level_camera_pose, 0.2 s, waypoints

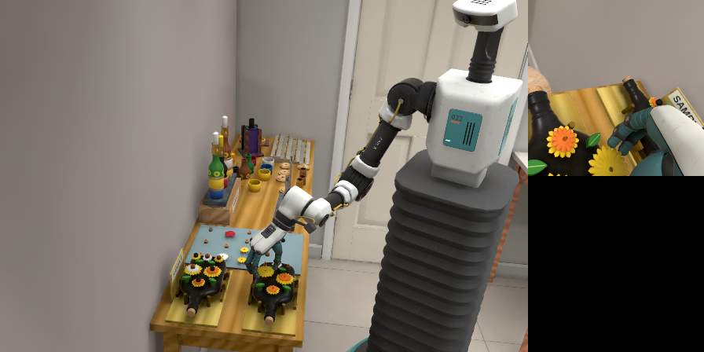R 36 884 1163, 0 100 0, -87 0 -49, 48, tips 15 15 124, 24 78 126, 6 78 125, -10 42 56, -22 42 51. Base. Camera 977, 2 45 89, 100 -4 0
R509721541500600500413500451048t500500500i500500500m500500500r500500500l500500500 B500500500

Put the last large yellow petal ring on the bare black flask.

R509721541500600500413500451034t501508499i500495500m500496499r499499501
